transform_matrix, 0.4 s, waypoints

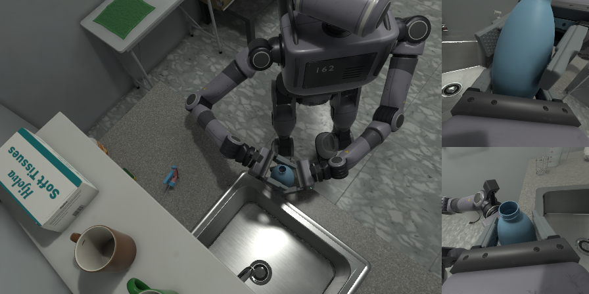R 476 -215 145, 46 82 -36, 87 -49 -2, 68. L 467 -252 85, 6 -99 -14, -100 -7 2, 75. Camera 793 -303 1126, -42 -11 -90, 6 99 -15
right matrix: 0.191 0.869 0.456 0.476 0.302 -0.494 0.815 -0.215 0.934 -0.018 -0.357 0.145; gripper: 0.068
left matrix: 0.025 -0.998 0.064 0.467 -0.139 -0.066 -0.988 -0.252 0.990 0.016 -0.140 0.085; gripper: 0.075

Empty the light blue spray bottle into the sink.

right matrix: 0.189 0.869 0.457 0.476 0.302 -0.495 0.815 -0.215 0.934 -0.017 -0.356 0.145; gripper: 0.063
left gripper: 0.094
